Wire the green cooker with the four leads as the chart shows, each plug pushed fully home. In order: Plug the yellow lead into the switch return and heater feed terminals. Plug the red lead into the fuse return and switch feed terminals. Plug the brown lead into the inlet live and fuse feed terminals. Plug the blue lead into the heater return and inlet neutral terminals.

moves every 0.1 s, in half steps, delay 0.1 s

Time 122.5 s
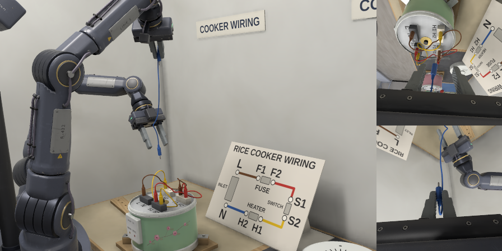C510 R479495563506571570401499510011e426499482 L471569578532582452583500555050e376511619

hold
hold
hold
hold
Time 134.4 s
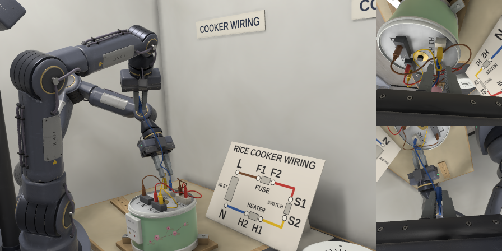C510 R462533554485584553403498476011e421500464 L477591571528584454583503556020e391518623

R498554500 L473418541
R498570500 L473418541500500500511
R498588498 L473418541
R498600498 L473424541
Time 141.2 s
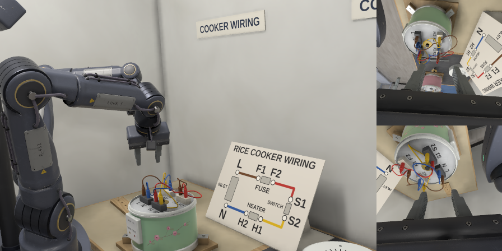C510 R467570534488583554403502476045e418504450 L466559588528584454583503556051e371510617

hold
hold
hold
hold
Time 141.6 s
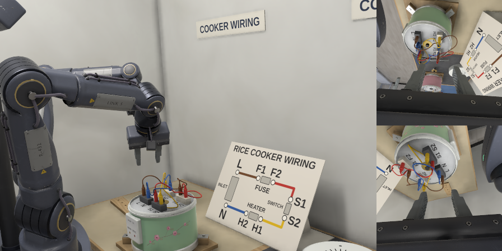C510 R467570534488583554403502476045e418504450 L466559588528584454583503556051e371510617

done
